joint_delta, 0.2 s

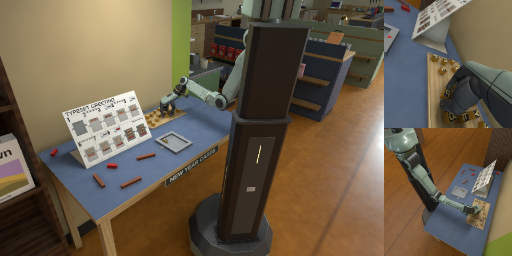R joints -37 16 83 34 -79 -61, 437 427 28, 0 4 -100, -14 99 4, 17, tips 20 31 149, 20 82 150, 8 52 89, -13 48 80. Torso joints 721. Base. Camera -1082 460 835, 85 -12 -51, -11 -99 4

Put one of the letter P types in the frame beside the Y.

R500500500500500500494t500505500i501494500m500499500r500500499 B500500500
